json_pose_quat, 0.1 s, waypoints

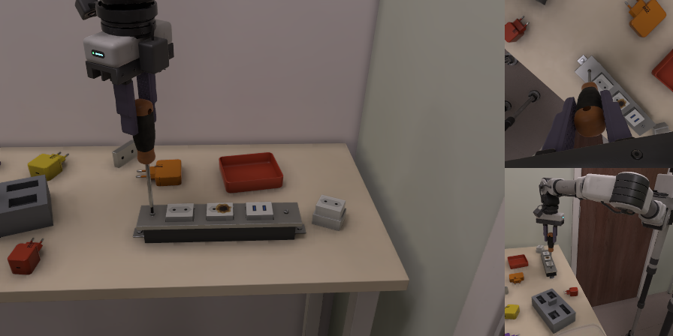R 705 29 197, 1 2 -100, 99 -17 1, 28. Base. Camera 208 -280 474, 81 24 -53, 30 -95 2
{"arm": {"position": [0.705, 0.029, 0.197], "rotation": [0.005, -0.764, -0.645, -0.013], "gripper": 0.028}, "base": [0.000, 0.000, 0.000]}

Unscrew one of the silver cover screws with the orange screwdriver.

{"arm": {"position": [0.702, 0.028, 0.192], "rotation": [0.005, -0.537, -0.844, -0.006], "gripper": 0.019}}
